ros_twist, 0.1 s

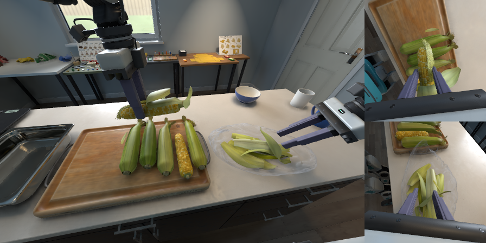R 369 -430 111, 29 54 -79, 90 -44 3, 44. L 481 36 228, -2 -8 -100, 97 -22 0, 41. Base. Head -12 41. Camera 153 -18 450, 74 -16 -66, -21 -98 0

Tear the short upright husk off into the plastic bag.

right_twist: {linear: {x: 0.001, y: 0.030, z: 0.167}, angular: {x: 0.16, y: -0.52, z: 0.42}}
right_gripper: {position: 0.070}
left_twist: {linear: {x: 0.000, y: 0.000, z: 0.000}, angular: {x: 0.00, y: 0.00, z: 0.00}}
left_gripper: {position: 0.031}
cmd_vel: {linear: {x: 0.000, y: 0.000}, angular: {z: 0.00}}
head: {pan: 0.00, tilt: 0.00}
